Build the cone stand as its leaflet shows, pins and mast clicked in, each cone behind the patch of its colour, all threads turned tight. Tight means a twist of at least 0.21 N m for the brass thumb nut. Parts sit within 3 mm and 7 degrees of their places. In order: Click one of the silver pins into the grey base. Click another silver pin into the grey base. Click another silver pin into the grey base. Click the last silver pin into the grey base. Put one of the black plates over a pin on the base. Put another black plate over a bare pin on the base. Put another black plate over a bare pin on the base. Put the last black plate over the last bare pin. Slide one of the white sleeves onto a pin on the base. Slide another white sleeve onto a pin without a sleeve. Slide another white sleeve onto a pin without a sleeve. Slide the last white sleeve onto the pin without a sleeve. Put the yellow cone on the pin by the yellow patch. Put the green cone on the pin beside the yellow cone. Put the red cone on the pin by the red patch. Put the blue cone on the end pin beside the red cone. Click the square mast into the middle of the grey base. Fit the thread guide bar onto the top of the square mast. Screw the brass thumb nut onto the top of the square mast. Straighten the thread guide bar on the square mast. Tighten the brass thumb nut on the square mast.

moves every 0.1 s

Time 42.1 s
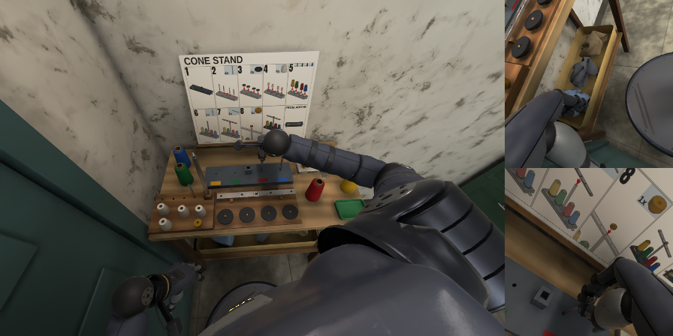C551 R505637373497600506494494600000t515538624i523551625m506554625r490542560l478540554e585599320 L446670268486596476442472423096t515512623i521394624m504394625r487393622l472396602e439630185 E467552

R500503500
R500503500
R500504500
R500505500
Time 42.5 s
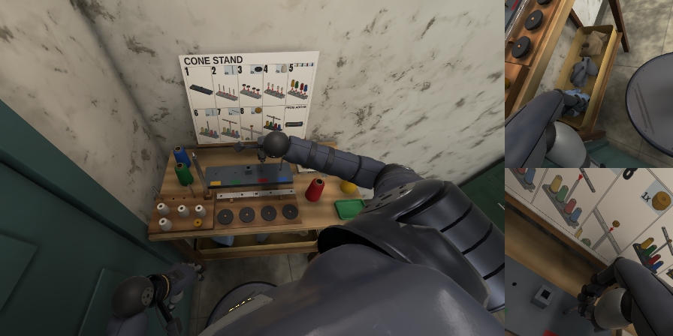C551 R505638373497600506494494600000t515538624i523551625m506554625r490542560l478540554e585599319 L446670268486596476442472423096t515512623i521394624m504394625r487393622l472396602e439630185 E467552

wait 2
Ri500499500r500500499
hold
Rm500496498
R500503500i500498499
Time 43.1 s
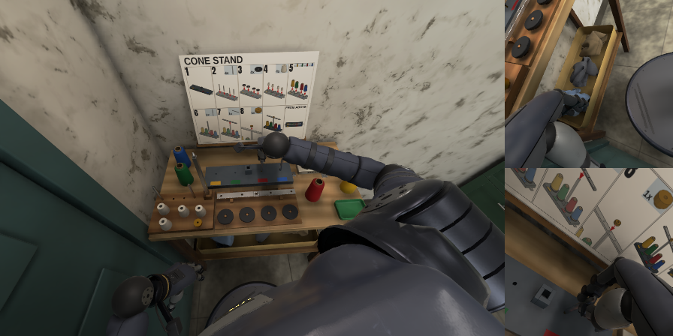C551 R505639373497600506494494600000t515539624i524551626m506554625r490542559l478540554e585599319 L446670268486596476442472423096t515512623i521394624m504394625r487393622l472396602e439630185 E467552

R501505500
hold
R500502500
hold
hold
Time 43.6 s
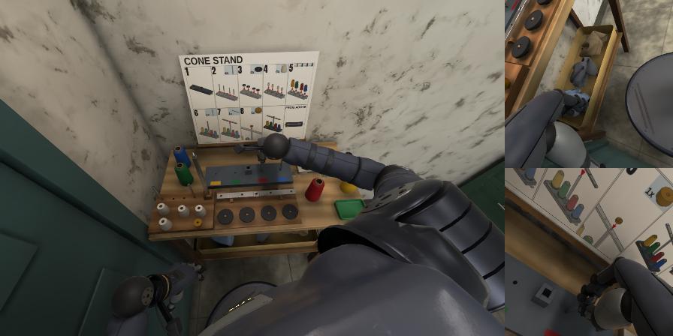C551 R505640373497600506494494600000t515539624i524551625m506554625r490542559l478540554e585599319 L446670268486596476442472423096t515512623i521394624m504394625r487393622l472396602e439630185 E467552

Rt499504499i500499500m500497499
Rt500501500i500499500m500499500
Rt500499500i500501500m500501500
Rt500498500i500503500m500502500
Rt500497500i500504500m500504500
Rt500496500i500505500m500505500
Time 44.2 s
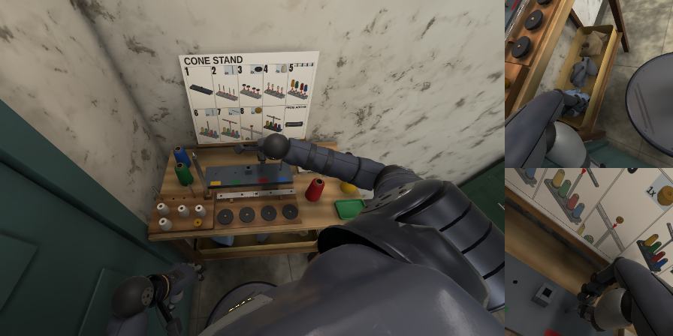C551 R505640373497600505494494600004t515536624i524553625m506557625r490542559l478540554e585600319 L446670268486596476442472423096t515512623i521394624m504394625r487393622l472396602e439630185 E467552

R500500500t500488500i500516500m500512500r500500502l500500502
Rt500481500i500521500m500519500r500500503l500500503
Rt500481500i500522500m500519500r500501503
Rt500488500r500500502
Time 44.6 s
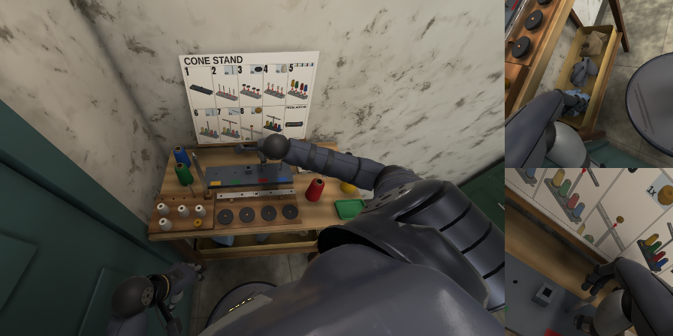C551 R505640373497600505494494600041t515519624i524574625m506575625r490542562l478540557e585600319 L446670268486596476442472423096t515512623i521394624m504394625r487393622l472396602e439630185 E467552

Rr500500502l500500502
Rm501501500
Rr500500502
Rr500499501
hold
R499501499r500499501l501499501
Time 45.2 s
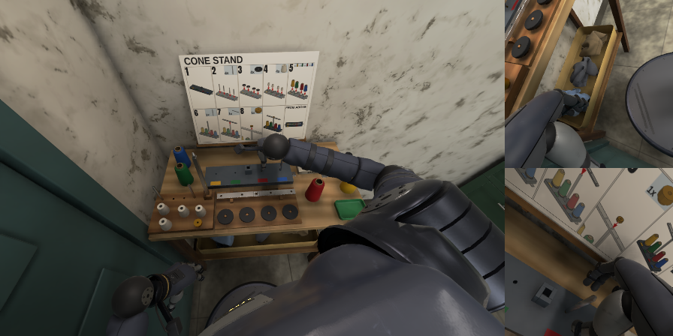C551 R505640373497600506494494600052t515513624i524580625m507580625r490541565l478540559e585600319 L446670268486596476442472423096t515512623i521394624m504394625r487393622l472396602e439630185 E467552

R499502498
R499505497499500500500
R498508497498500500500e499500501
R498511496498500499500
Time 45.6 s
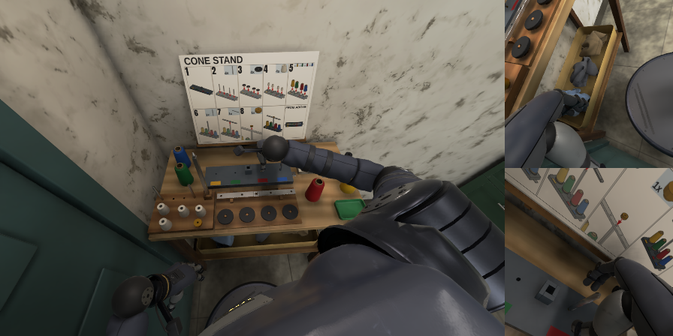C551 R505642372497600505494495600052t515513624i524580625m507580625r490541566l479539560e584600319 L446670268486596476442472423096t515512623i521394624m504394625r487393622l472396602e439630185 E467552

R498513496498500499500
R497515496498500499500
R497515496498500499500
R498514496
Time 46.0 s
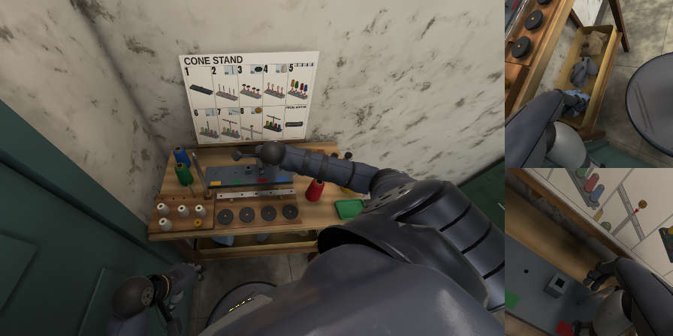C551 R504648370499600501494499600052t515513624i524580625m507580625r490541566l479539560e583602318 L446670268486596476442472423096t515512623i521394624m504394625r487393622l472396602e439630185 E467552

R498513496499500499500
R499513497
R500512499
R501511500
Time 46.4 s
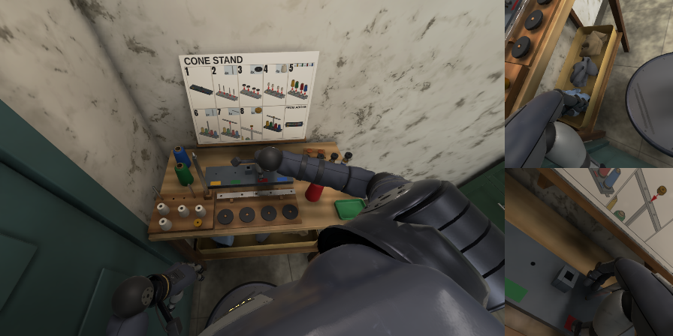C551 R503653369500600500494500600052t515513624i524580625m507580625r490541566l479539560e582604316 L446670268486596476442472423096t515512623i521394624m504394625r487393622l472396602e439630185 E467552

R502512499
R502513499
R502512500
hold
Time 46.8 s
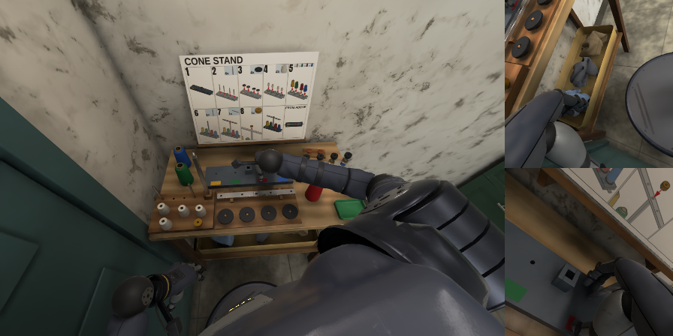C551 R504655371500600502494498600052t515513624i524580625m507580625r490541566l479539560e582605317 L446670268486596476442473423096t515512623i521394624m504394625r487393622l472396602e439630186 E467552

hold
hold
R502499500t500509500i499491500m500492500
R503486502t500512500i499488500m500488500
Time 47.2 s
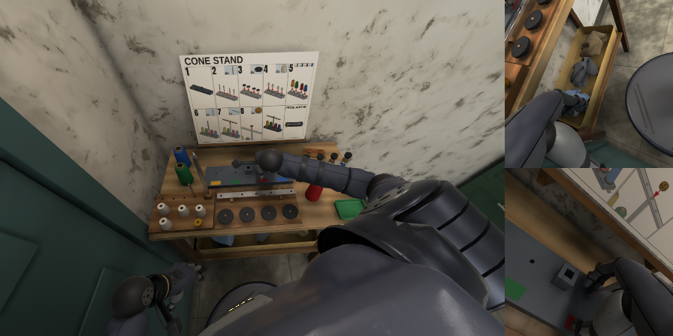C551 R504654370500600501494499600043t515518625i524575625m507576625r490541566l479539560e582605316 L446670268486596476442472423096t515512623i521394624m504394625r487393622l472396602e439630186 E467552

R503470507t500512500i500488500m500488500
R502457508t500510500i500493500e504483514
R502454506t500503499i500498499m500498499l500500499
R501454506t500501500i500497500m500497500l501500500
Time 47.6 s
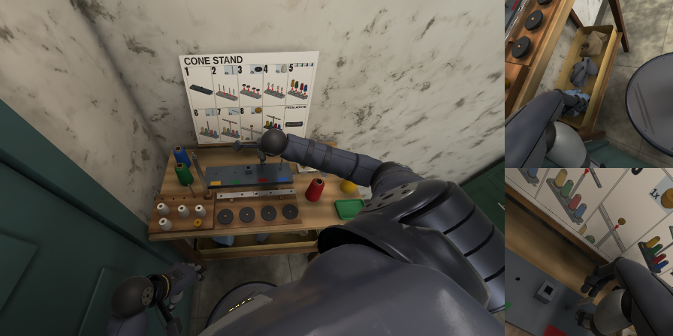C551 R505639372500600501494499600023t515528624i524566625m507567625r490541566l479539559e583599321 L446670268486596476442472423096t515512623i521394624m504394625r487393622l472396602e439630185 E467552

R495453505499498500500t500501500i500499500m500499500l501500500
R487451505499497499500t500505499i500498500m500498500r500500498l500500499
R475454504500497498500t500501500i500499500r500499500l499500500
R464461504500497498500t500504499i500498500m500498500r500500499l500500499
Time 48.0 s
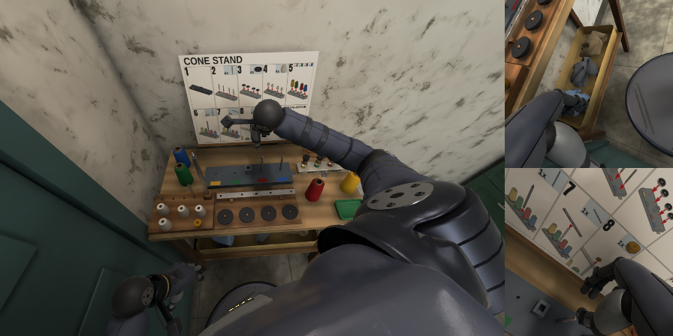C551 R497617375501600500490500599019t515530624i524564625m507565625r490540565l479539559e576596329 L446670268486596476442472423096t515512623i521394624m504394625r487393622l472396602e439630185 E467552

R455470504500496498500t500500501r500500501l500500501
R450477504500495497500t500502500l501500500
R448483502501494497500t500498500i500501500m500501500l500500501
R446488499501493497500t500499500i500500501m500500501e448492514
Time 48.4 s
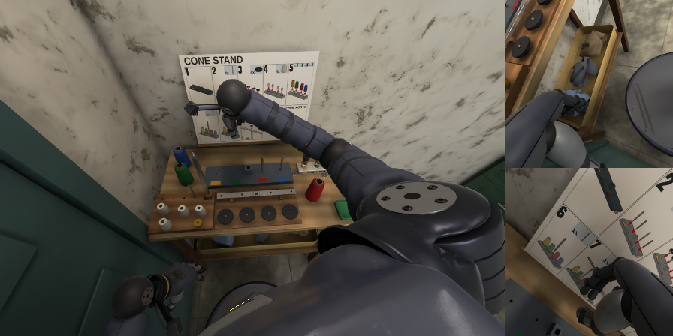C551 R477607376506600501482500598018t515531624i524564625m507564625r490540566l479539559e553595338 L446670268486596476442472423096t515512623i521394624m504394625r487393622l472396602e439630185 E467552

R445493495501492496500e450491510
R446496492502491496500i500499500m500499500
R447501486502490495500
R449505480502489495500
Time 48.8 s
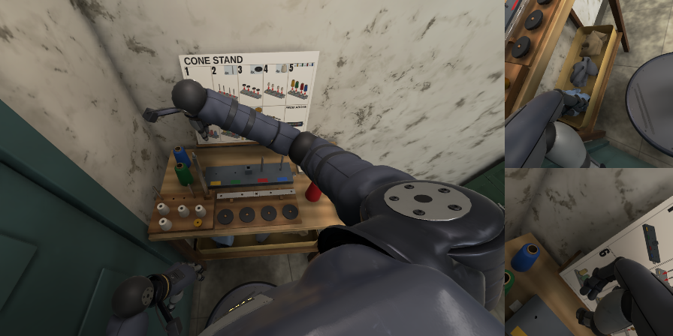C551 R456606373512599503471500596018t515530624i524563626m507563625r490540566l479539560e531591340 L446670268486596476442472423096t515512623i521394624m504394625r487393622l472396602e439630185 E467552

R455511472502488495500
R462516465503487494500
R474521459503488495500e481507490
R485525455503489496500
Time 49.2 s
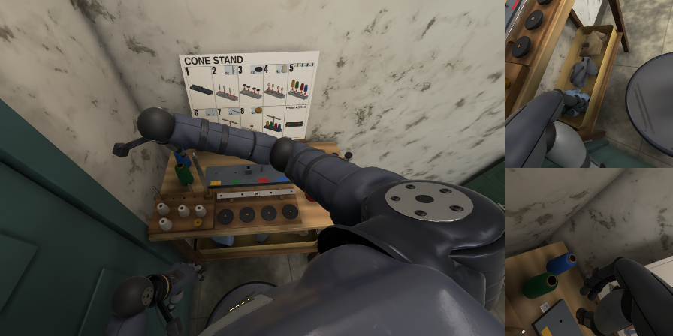C551 R440614356520597511452500588018t515530624i524563625m507563625r490540566l479539560e518593337 L446670268486596476442472423096t515512623i521394624m504394625r487393622l472396602e440630185 E467552

R497532457502491497500
R504537462501494497500
R506536475501496498500
R504530487501497499500
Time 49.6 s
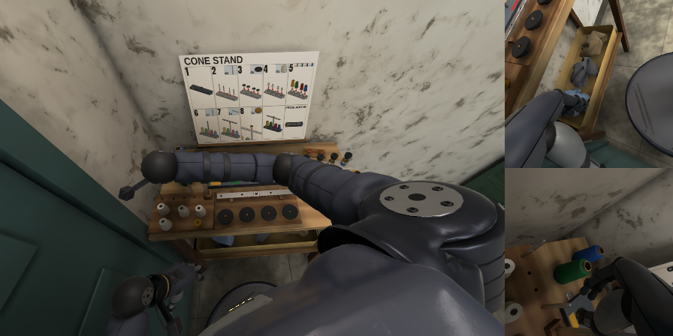C551 R440629343522596515445500583018t515530624i524563625m507563625r490540566l479539560e520601332 L446670268486596476442472423096t515512623i521394624m504394625r487393622l472396602e439630185 E467552

R502518496
hold
R500500500
hold
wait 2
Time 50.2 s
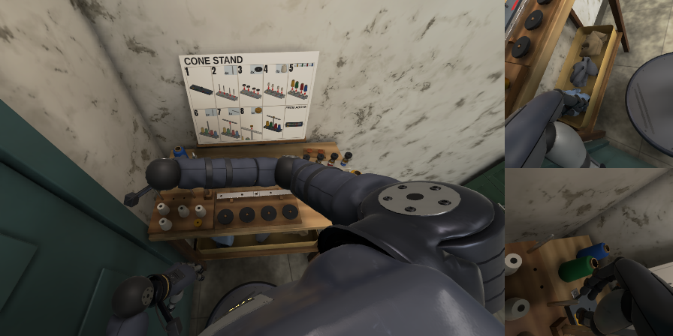C551 R441631342522596516444500583018t515530624i524563625m507563625r490540566l479539560e521603330 L446670268486596476442472423096t515512623i521394624m504394625r487393622l472396602e439630185 E467552

R500505500
R500511501
R500516501
R500519500e503503498
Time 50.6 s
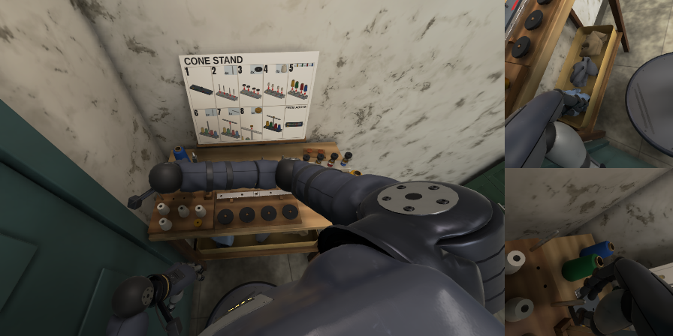C551 R440636342522596516444500583018t515530624i524563625m507563625r490540566l479539560e522604329 L446670268486596476442472423096t515512623i521394624m504394625r487393622l472396602e439630185 E467552

R500518499
R500513500
R500507500
hold
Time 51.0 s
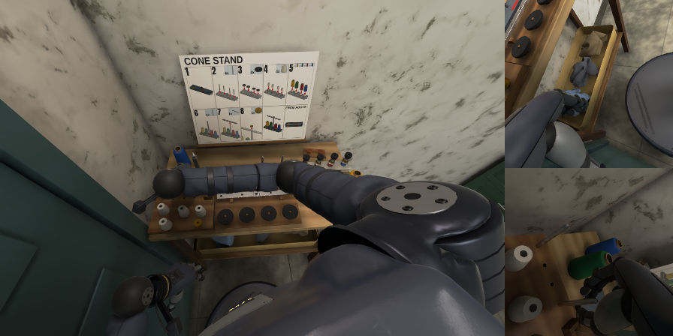C551 R441641342523596515444500583018t515530624i524563625m507563625r490540566l479539560e523605329 L446670268486596476442472423096t515512623i521394624m504394625r487393622l472396602e439630185 E467552

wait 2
Rt500504500i500495500m500495500
hold
Rt500504500i500494500m500495500
Rt500504500i500494500m500495500
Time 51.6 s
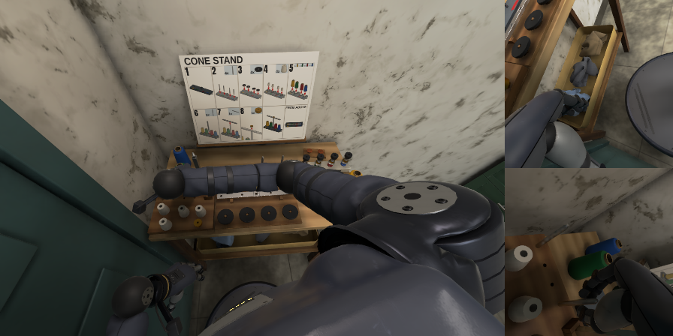C551 R440641342522596515444500583010t515533624i524559626m507559625r490540566l479539560e523605329 L446670268486596476442472423096t515512623i521394624m504394625r487393622l472396602e439630185 E467552

Rt500504500i500494500m500495500
Rt500504500i500494500m500495500
Rt500501499i500498499m500499499
Rt500505498i499498498m499498498r500500499l500500499
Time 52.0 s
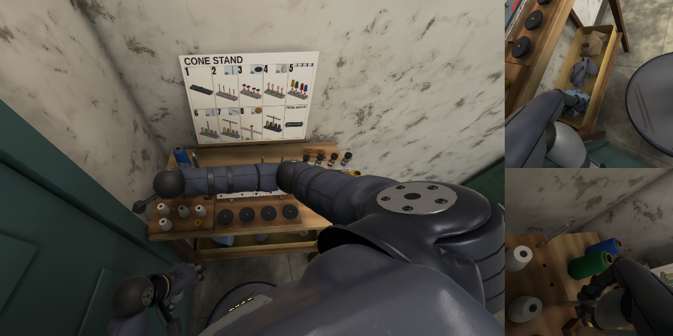C551 R440641342522596516444500583003t515536625i524553626m507554626r490540566l479539560e523605329 L446670268486596476442472423096t515512623i521394624m504394625r487393622l472396602e439630185 E467552

R500495500t500506498i499498498r500500497l501500497
R500486500m500497500
R498476502t501505499r500500497l501500497
R496468503i500497500m500497499l500501498
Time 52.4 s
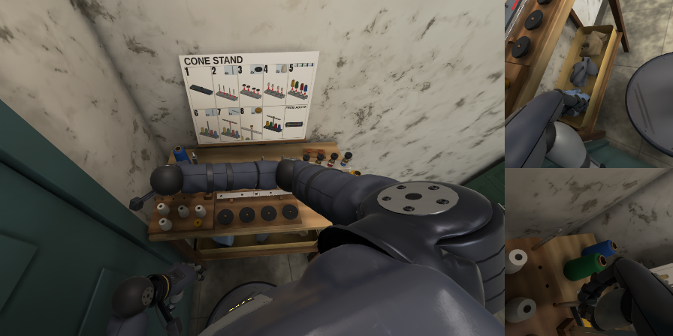C551 R440638342522596516444500583001t515537624i524552625m506554626r491540563l479539557e522604330 L446670268486596476442472423096t515512623i521394624m504394625r487393622l472396602e439630185 E467552

R491462508m500496498r499501498
R484457516499500501500
R483458524499500502500t500505499i499498499e484475513
R489462531499499503500t500506498r500501499l500500499
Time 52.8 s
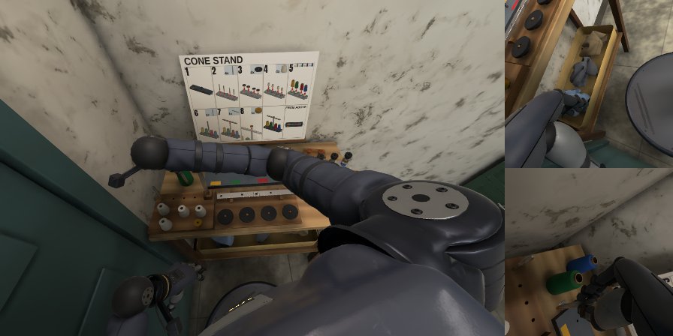C551 R435619349521597515444500583001t516537624i524551626m507554626r490541561l479540555e515596334 L446670268486596476442472423096t515512623i521394624m504394625r487393622l472396602e440630185 E467552

R502470534499499504500
R518482534498500504500r500501498
R533495531498500504500m499496498l500501499
R543506525499500504500
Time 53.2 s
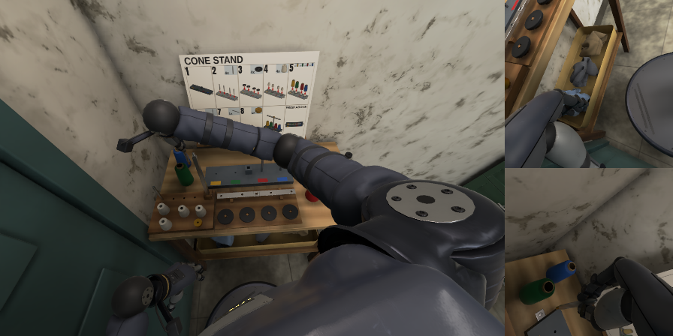C551 R441610363516598512443499582000t516537624i524552626m507554626r490542559l478540554e523591339 L446670268486596476442472423096t515512623i521394624m504394625r487393622l472396602e440630185 E467552

R548514519500500503500
R549519514499500502500
R548522510499500502500e556506495
R547525508e555504492
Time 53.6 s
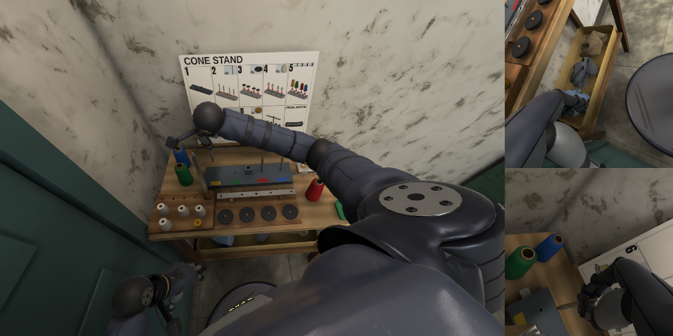C551 R461618370512599511443497582000t516538624i524552626m506554625r490542559l478541554e546596338 L446670268486596476442472423096t515512623i521394624m504394625r487393622l472396602e439630185 E467552

R543529506500500501500e551503489
R538533504499500501500
R527531502
R514527501
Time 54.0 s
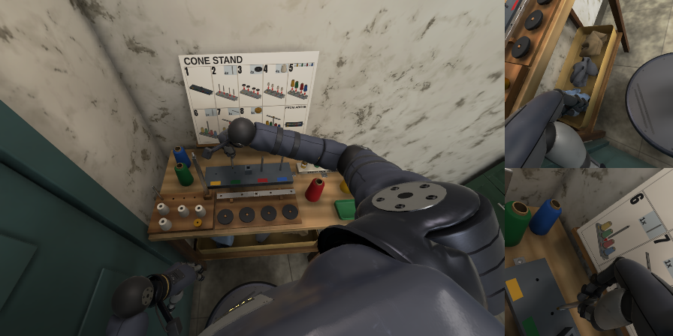C551 R476630371510599511443497582000t516538624i524552626m506554625r490542559l478541554e565597333 L446670268486596476442472423096t515512623i521394624m504394625r487393622l472396602e439630185 E467552

R503518500
R499509499t499505499
hold
R500500500
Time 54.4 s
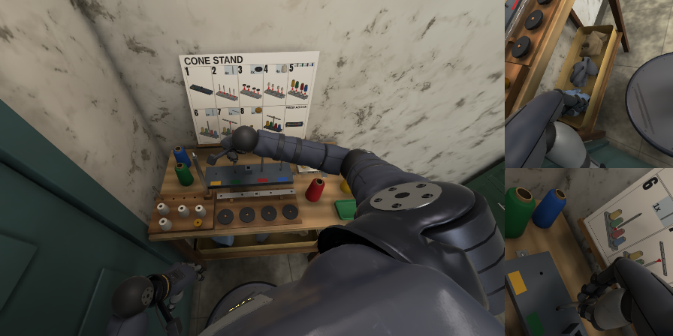C551 R478636371510599511443497582000t515537624i524552626m506554625r490542559l478541554e566598331 L446670268486596476442472423096t515512623i521394624m504394625r487393622l472396602e439630185 E467552

hold
hold
R501500500
R502501500
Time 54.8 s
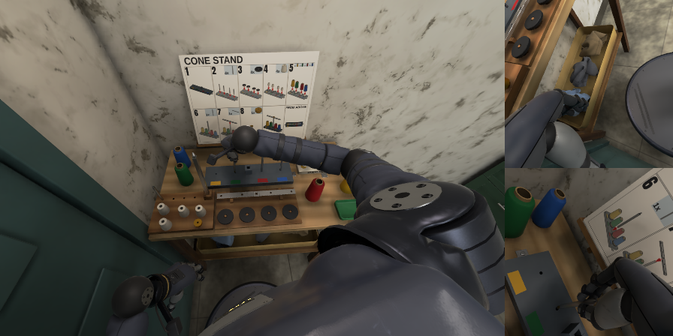C551 R478636372510599511443497582000t515537624i524552626m506554625r490542559l478541554e567598331 L446670268486596476442472423096t515512623i521394624m504394625r487393622l472396602e439630185 E467552

R501502500
R500502500
R500503500
R500504500
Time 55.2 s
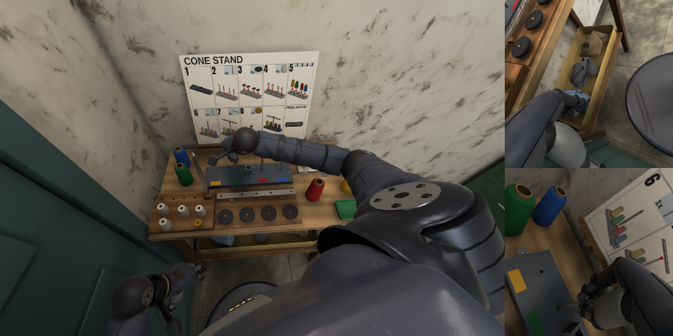C551 R478638372510599511443497582000t515537624i524552626m506554625r490542559l478541554e567598331 L446670268486596476442472423096t515512623i521394624m504394625r487393622l472396602e439630185 E467552

R500504500
R500503500
hold
hold
hold
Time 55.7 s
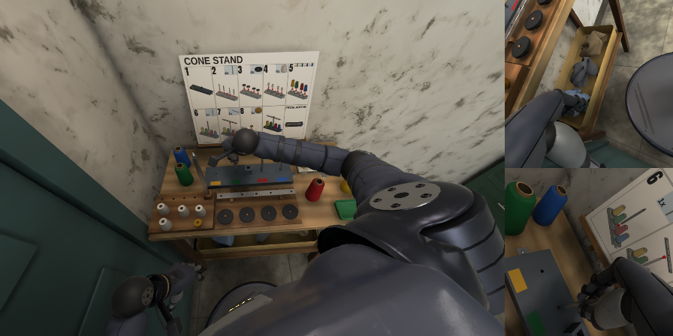C551 R478638372510599511443497582000t515537624i524552625m506554625r490542559l478541554e567599331 L446670268486596476442472423096t515512623i521394624m504394625r487393622l472396602e439630185 E467552

R499504499
R499506499
hold
R500503500
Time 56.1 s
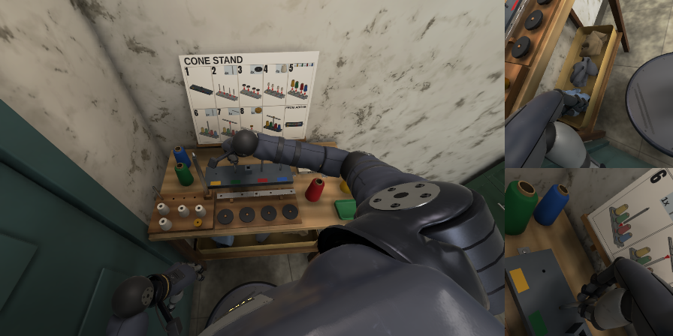C551 R478639372510599511443497582000t515537624i524552625m506553625r490542559l478541554e567599331 L446670268486596476442472423096t515512623i521394624m504394625r487393622l472396602e439630185 E467552

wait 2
Rt499504499m500498499
Rt500501500i500499500m500499500
Rt500499500i500501500m500501500
Rt500498500i500503500m500502500
Rt500497500i500504500m500504500
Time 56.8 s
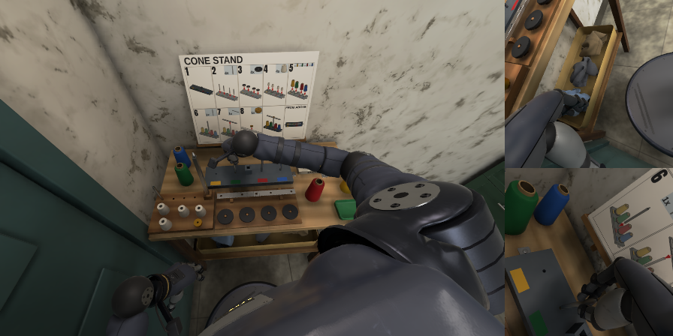C551 R478640371510599511443497582003t515536625i524552625m506555625r490542559l478541554e566599331 L446670268486596476442472423096t515512623i521394624m504394625r487393622l472396602e439630185 E467552

Rt500496500i500505500m500505500
Rt500489500i500514500m500512500r500500502l500500502
Rt500482500i500521500m500519500r500500503l500500503
Rt500482500i500521500m500520500r500501503l501498505
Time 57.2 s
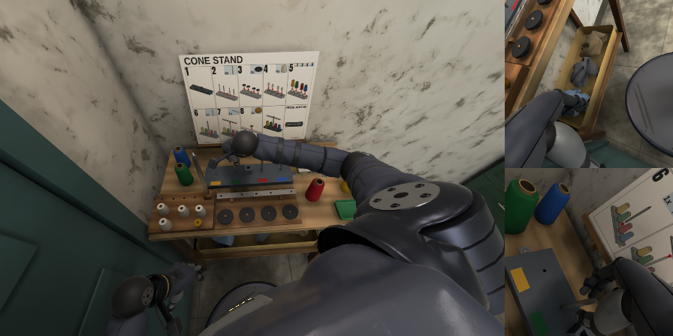C551 R478640371510599511443497582028t515525625i524567626m506568625r490542561l478541555e567600330 L446670268486596476442472423096t515512623i521394624m504394625r487393622l472396602e439630185 E467552

Rm500513500r500500502l501498503
Rr500500502l501499503
hold
Rr500499502
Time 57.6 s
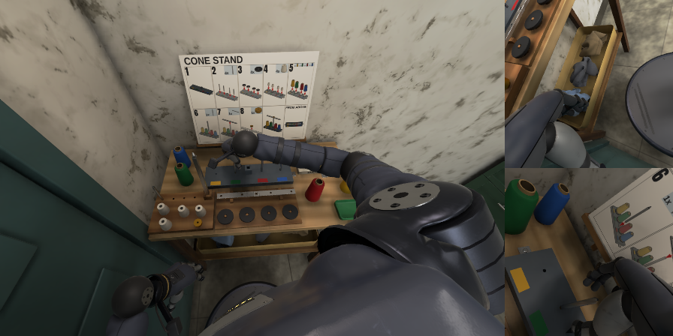C551 R478640371510599511443497582052t515513625i524580625m506581625r490542564l479539560e567600330 L446670268486596476442472423096t515512623i521394624m504394625r487393622l472396602e439630185 E467552

hold
R500500499
R500501499500500501500r500499501
R500502498499500502500
R501505497498500502500r500499501
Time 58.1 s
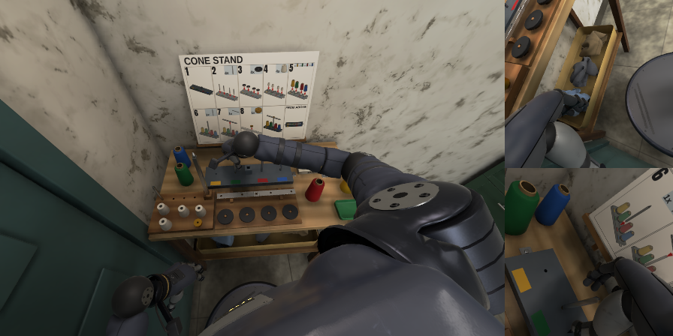C551 R478641371508599510443497582053t515513625i524580625m506581625r490541566l479539560e567600330 L446670268486596476442472423096t515512623i521394624m504394625r487393622l472396602e439630185 E467552

R501508496497500502500
R501511496497500503500
R501513496497500504500
R501514496496500504500
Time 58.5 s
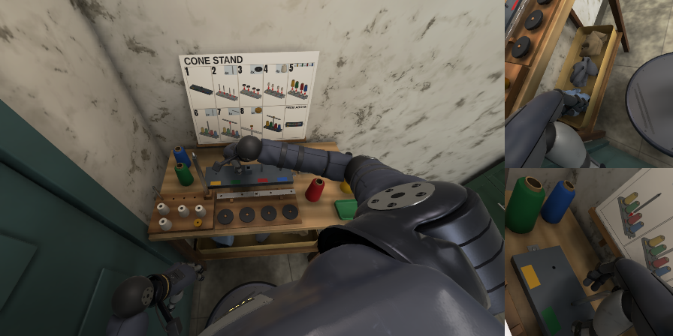C551 R478645369505600506444498583053t515513625i524580625m506581625r490540566l479539560e569601328 L446670268486596476442472423096t515512623i521394624m504394625r487393622l472396602e439630185 E467552

R501514496496500503500
R501514496497500503500
R501514496498500503500
R501513498
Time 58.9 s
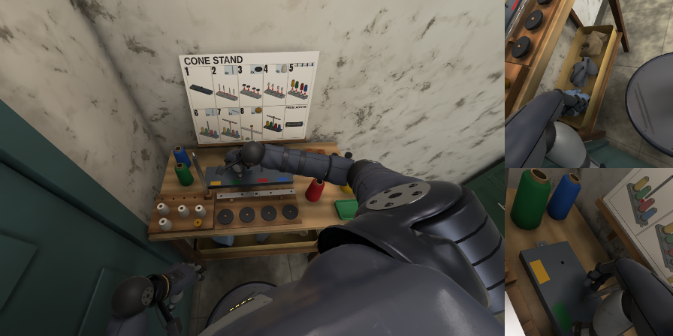C551 R479652367500600501444499583053t515513625i524580625m506581625r490540566l479539560e571602326 L446670268486596476442472423096t515512623i521394624m504394625r487393622l472396602e439630185 E467552

R500512499499500500500
R500511500
R502512500
R502514499
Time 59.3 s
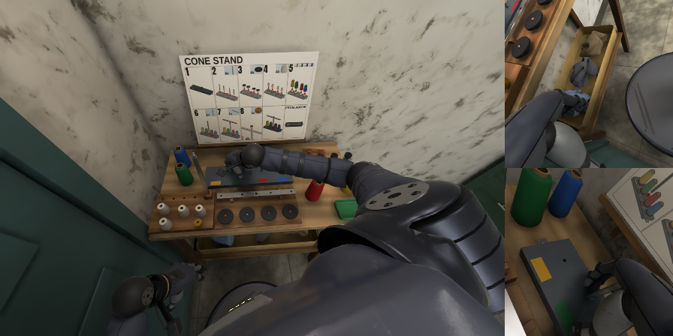C551 R479655368499600501444499583053t515513625i524580625m506581625r490540566l479539560e571603326 L446670268486596476442472423096t515512623i521394624m504394625r487393622l472396602e439630186 E467552

R502514499
R502512499
R503512499
hold
hold
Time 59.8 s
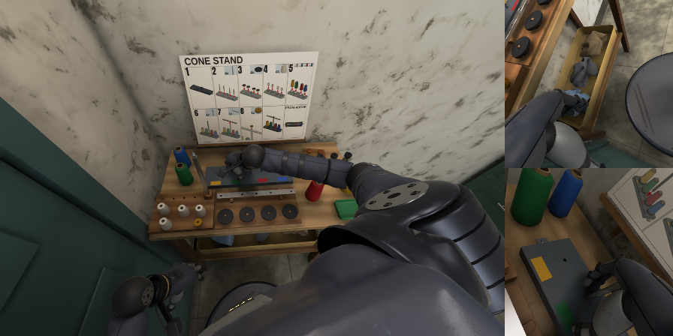C551 R478655369499600502443497582053t515513625i524580625m506581625r490540566l479539560e571604325 L446670268486596476442473423096t515512623i521394624m504394625r487393622l472396602e439630186 E467552

R502499501t500508500i500491500m500492500
R502486503t500512500i500488500m500488500e501491508
R499470507t500512500i500488500m500488500
R498459507t500511500i500494500m500493500
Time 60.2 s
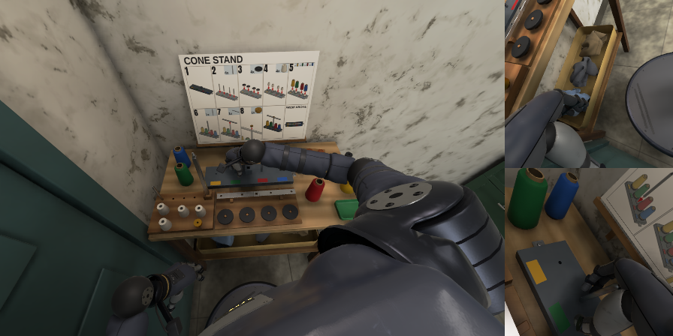C551 R479649369500600500444500583031t515523625i524569626m506570625r490540566l479539560e571601327 L446670268486596476442472423096t515512623i521394624m504394625r487393622l472396602e439630185 E467552

R498454506t500504500i500495500m500495500
R498454506t500504500m500496500
R494453508t501504498i499497499m500497499r500500499l500500499
R489452508t500502500i500499500m500498500r500500501l500499500
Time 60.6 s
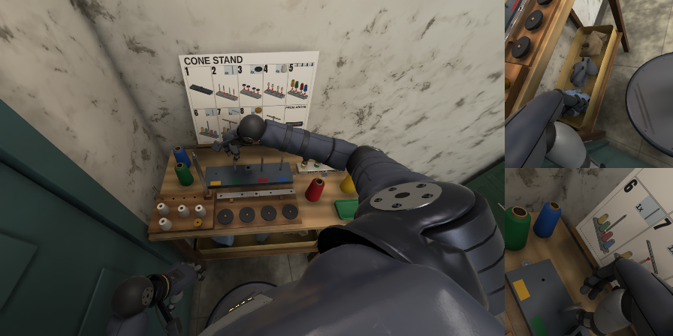C551 R477629372500600500444500583019t515530624i524564625m506564625r490540566l479539560e569595333 L446670268486596476442472423096t515512623i521394624m504394625r487393622l472396602e439630185 E467552

R477456509500499500500r500500501l500499500
R466463509501497501500l500500501
R456474506502493502500l500501500e461492515
R451483501504489503500
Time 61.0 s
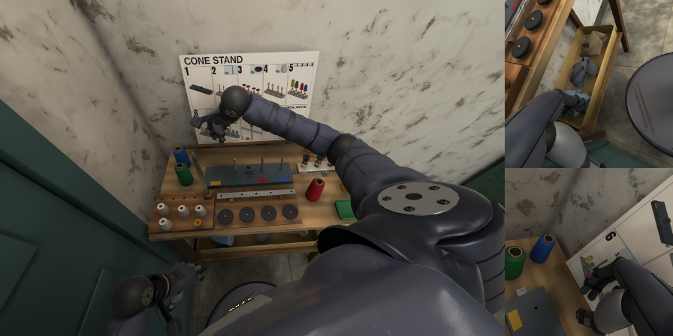C551 R464613376498600501439498580018t515530625i524564626m506563625r490540567l478539560e555591340 L446670268486596476442472423096t515512623i521394624m504394625r487393622l472396602e439630185 E467552

R449492494505486504500r500500499
R449499487505485505500
R451505480504486504500
R454508475503489504500
